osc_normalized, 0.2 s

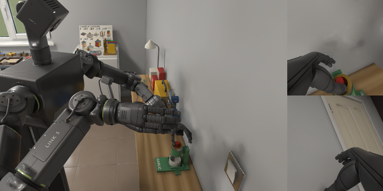R 543 -180 500, 80 54 -25, 60 -71 38, 81, tips 13 -10 103, 18 89 104, 3 90 105, -11 90 102, -24 88 86. L 578 125 140, 19 -39 -90, -94 -35 -5, 59, tips 15 -17 106, 19 -89 104, 5 -89 105, -9 -34 55, -19 -34 48. Base. Camera 597 -604 791, -22 84 -50, 97 26 1

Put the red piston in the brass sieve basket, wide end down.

[0.000, 0.000, 0.000, 0.000, 0.000, 0.000, -1.00, 0.000, 0.000, 0.000, 0.000, 0.000, 0.000, 0.000, 0.000, 0.000, 0.000, 0.000, 0.000, 0.000, 0.000, 0.000, 0.000, 0.000, 0.000, 0.000, 0.000, 0.000, -1.00, -0.001, 0.045, -0.034, 0.000, 0.000, 0.000, 0.000, 0.000, 0.000, 0.000, 0.000, 0.000, 0.000, 0.000, 0.000, 0.000, 0.000, 0.000]
